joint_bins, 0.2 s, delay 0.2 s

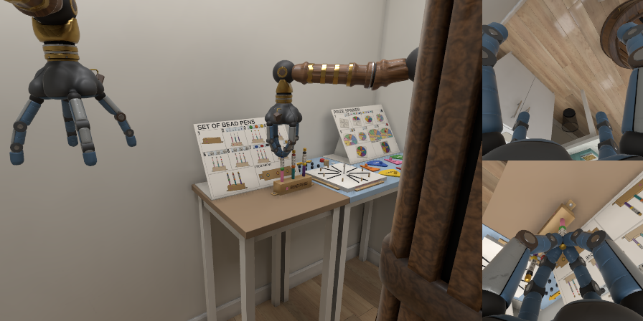R joints 36 31 -83 90 31 -93 45, 593 -52 964, 0 1 -100, 100 5 0, 9, tips 0 -14 179, 15 0 179, 0 15 179, -14 0 179. L joints 107 61 -106 114 57 -89 117, 419 572 1090, 0 0 -100, 26 -97 0, 195, tips 0 110 179, 110 0 179, 0 -110 179, -110 0 179. Torso joints 658. Base. Camera -261 470 1225, 89 -37 -28, -39 -92 -2

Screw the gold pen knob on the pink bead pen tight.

119 116 150 128 113 122 199 0 128 128 128 128 128 128 128 128 128 128 128 128 128 128 128 128 128 128 128 255 128 128 128 128 128 128 128 128 128 128 128 128 128 128 128 128
